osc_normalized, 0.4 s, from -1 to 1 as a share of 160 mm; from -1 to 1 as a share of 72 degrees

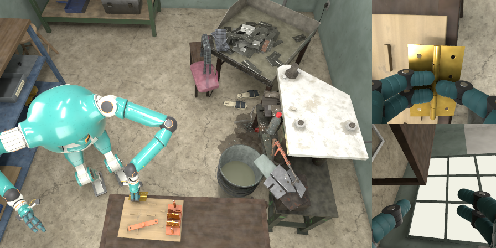R 441 -318 742, 92 34 -18, 17 6 98, 60, tips 0 -39 145, 12 38 147, -12 37 146. L 480 173 648, 23 -13 -96, -82 50 -27, 2, tips 0 11 130, 12 -8 131, -12 -8 131. Base. Camera 1027 231 2167, -47 23 -85, 46 89 -2

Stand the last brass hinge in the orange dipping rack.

[0.000, 0.000, 0.000, 0.000, 0.000, 0.000, 0.06, 0.000, 0.000, 0.000, 0.000, 0.000, 0.000, 0.000, 0.000, 0.000, 0.076, 0.001, 0.122, -0.100, -0.008, 0.125, 1.00, 0.000, -0.012, -0.015, 0.000, 0.007, -0.006, 0.000, 0.014, -0.011, 0.000, 0.000, 0.000]
